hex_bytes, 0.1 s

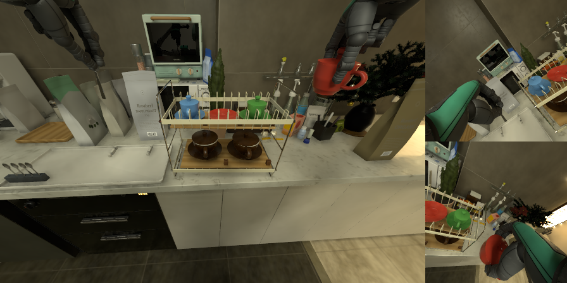R 235 48 303, 2 100 6, 38 -6 92, 54, tips 14 10 124, 23 79 125, 6 79 125, -10 43 56, -22 42 51. L -226 33 304, 0 93 38, 0 38 -93, 0, tips 14 -42 124, 24 -52 125, 6 -56 125, -10 -43 56, -22 -42 51. Base. Head 0 30. Camera 470, 0 59 81, 100 0 0

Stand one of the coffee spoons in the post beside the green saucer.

80080080080080080098C800800800800800800800800800800800800800800800800800800800800800FFF800800800800800800800800800800800800800800800800800800800800
